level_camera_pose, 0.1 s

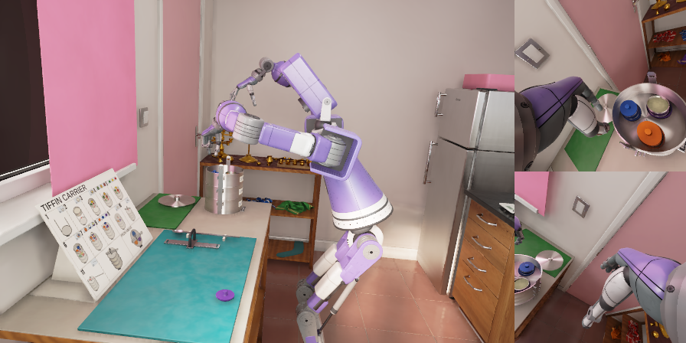R -63 143 1968, 0 100 0, -99 0 10, 96, tips 15 -12 123, 21 106 124, 4 106 125, -13 107 122. L -179 345 1665, 2 100 1, 73 -1 -68, 16, tips 15 -25 124, 15 -68 125, 6 -43 74, -10 -40 66. Base. Camera 623, 1 24 97, 100 -6 0
R484536742500600500401500510096t500500500i500500500m500500500r500500500 L455586666502600501573499432016t500500500i500500500m500500500r500500500 B500500500

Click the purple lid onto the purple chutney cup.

L455584661502600501583499444016
